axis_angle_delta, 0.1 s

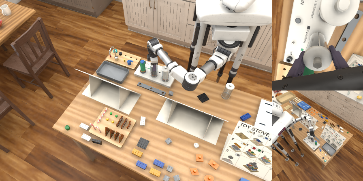R 259 -468 984, 0 0 -100, 98 22 0, 56. Base. Camera 1329 -351 2249, -55 -14 -82, -14 99 -8

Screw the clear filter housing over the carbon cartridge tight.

position: 0.0 0.0 0.0; rotation: 0.01 -0.02 -1.00 29.0; gripper: 4.6
